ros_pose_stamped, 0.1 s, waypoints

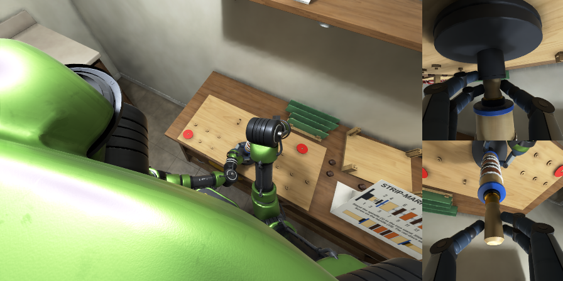R 461 -5 368, 48 24 -84, -46 89 0, 24, tips 0 -21 145, 12 20 146, -12 20 146. L 461 3 83, 80 -37 -47, 50 85 17, 25, tips 0 19 144, 12 -28 146, -12 -17 145. Base. Camera 84 32 931, 35 20 -91, 50 -87 0
right_pose: {position: {x: 0.4607, y: -0.0048, z: 0.3680}, orientation: {x: -0.227, y: 0.932, z: 0.065, w: 0.273}}
right_gripper: {position: 0.0237}
right_thumb: {thumb_x: 0.0000, thumb_y: -0.0208, thumb_z: 0.1451}
right_index: {index_x: 0.0115, index_y: 0.0203, index_z: 0.1462}
right_middle: {middle_x: -0.0115, middle_y: 0.0198, middle_z: 0.1463}
left_pose: {position: {x: 0.4611, y: 0.0031, z: 0.0825}, orientation: {x: 0.265, y: 0.814, z: -0.063, w: 0.513}}
left_gripper: {position: 0.0247}
left_thumb: {thumb_x: 0.0000, thumb_y: 0.0190, thumb_z: 0.1445}
left_index: {index_x: 0.0115, index_y: -0.0282, index_z: 0.1459}
left_middle: {middle_x: -0.0115, middle_y: -0.0173, middle_z: 0.1455}
base: {forward: 0.0000, left: 0.0000, turn_left: 0.000}

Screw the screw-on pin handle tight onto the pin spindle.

right_pose: {position: {x: 0.4623, y: -0.0059, z: 0.3676}, orientation: {x: -0.377, y: 0.884, z: 0.108, w: 0.256}}
right_gripper: {position: 0.0282}
right_thumb: {thumb_x: 0.0000, thumb_y: -0.0237, thumb_z: 0.1450}
right_index: {index_x: 0.0115, index_y: 0.0231, index_z: 0.1461}
right_middle: {middle_x: -0.0115, middle_y: 0.0228, middle_z: 0.1462}
left_pose: {position: {x: 0.4612, y: 0.0034, z: 0.0829}, orientation: {x: 0.265, y: 0.814, z: -0.061, w: 0.513}}
left_gripper: {position: 0.0099}
left_thumb: {thumb_x: 0.0000, thumb_y: -0.0054, thumb_z: 0.1331}
left_index: {index_x: 0.0115, index_y: -0.0059, index_z: 0.1392}
left_middle: {middle_x: -0.0115, middle_y: 0.0094, middle_z: 0.1316}
base: {forward: 0.0001, left: -0.0002, turn_left: 0.000}
